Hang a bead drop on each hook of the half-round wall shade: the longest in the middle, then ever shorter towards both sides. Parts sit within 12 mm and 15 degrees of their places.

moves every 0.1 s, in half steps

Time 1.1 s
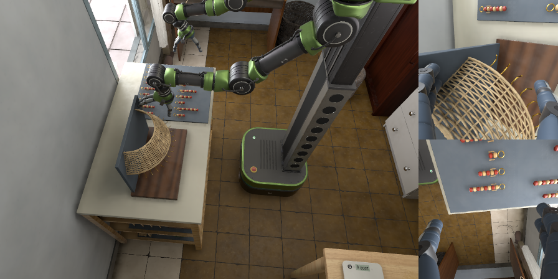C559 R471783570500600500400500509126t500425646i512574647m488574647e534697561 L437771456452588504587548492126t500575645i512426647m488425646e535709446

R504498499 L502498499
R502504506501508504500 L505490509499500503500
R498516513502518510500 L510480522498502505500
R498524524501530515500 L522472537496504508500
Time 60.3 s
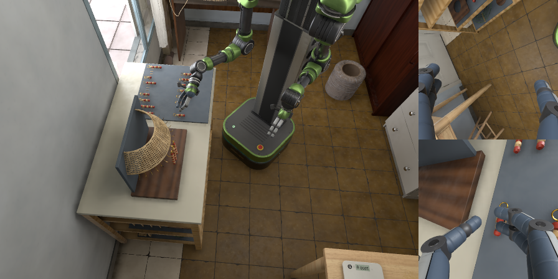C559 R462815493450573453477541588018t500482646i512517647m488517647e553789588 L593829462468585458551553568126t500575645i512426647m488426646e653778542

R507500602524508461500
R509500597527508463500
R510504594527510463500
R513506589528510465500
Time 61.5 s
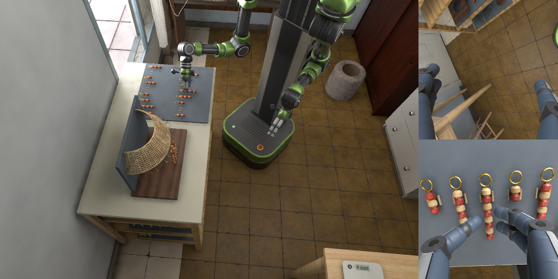C559 R469822533500600499508501600018t500482646i512517647m488517647e547790584 L593829462468585458551553568126t500575645i512426647m488426646e653778542

hold
hold
hold
hold
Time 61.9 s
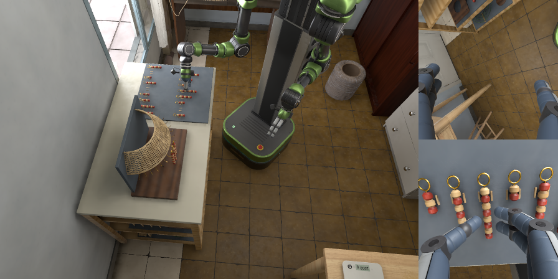C559 R469822534500600500508500600018t500482646i512517647m488517647e547790584 L593829462468585458551553568126t500575645i512426647m488426646e653778542

hold
R501500497
hold
hold
hold
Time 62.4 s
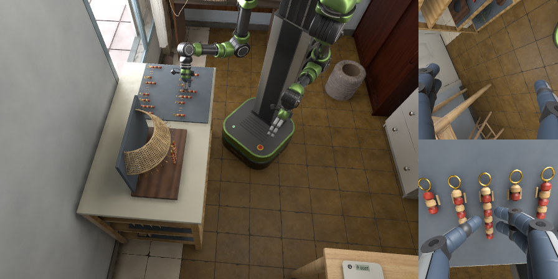C559 R469822533500600500508500600018t500482646i512517647m488517647e547790584 L593829462468585458551553568126t500575645i512426647m488426646e653778542

R500510500
R499522498498502501500
R499528498
R500528500
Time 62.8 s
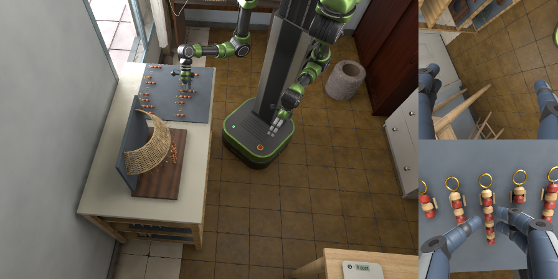C559 R469826533500600499508501600018t500482646i512517647m488517647e547790584 L593829462468585458551553568126t500575645i512426647m488426646e653778542

R501522502
R503516501
hold
hold
R500502500
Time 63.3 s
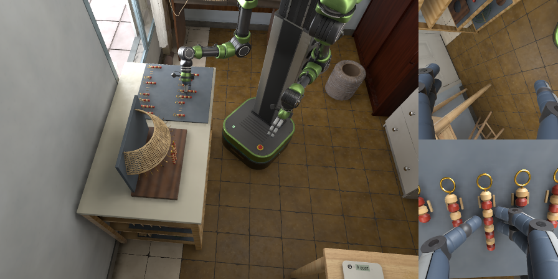C559 R469828533500600499508501600018t500482646i512517647m488517647e548790584 L593829462468585458551553568126t500575645i512426647m488426646e653778542

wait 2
Rt500501500i500499500m500499500
Rt500505498i500496499m500497499
Rt500506498i500495499m500496499
Rm500496499
R501496497t500503499
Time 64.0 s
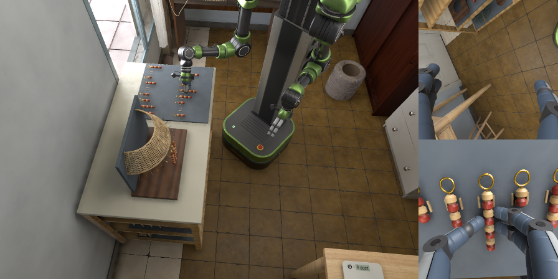C559 R469828533500600499509501600012t500486644i512516646m488515646e548790584 L593829462468585458551553568126t500575645i512426647m488426646e653778542

R500490494
R486486490t500503499m500498499
R462490488
R457502492
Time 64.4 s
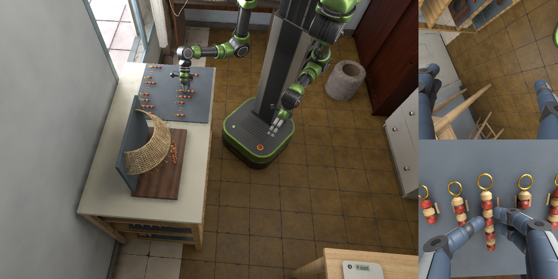C559 R466827531500600499508501600011t500487644i512514646m488514646e545790583 L593829462468585458551553568126t500575645i512426647m488426646e653778542

R469514496i500497499
R489514500
R498500501m500498500
R503482501
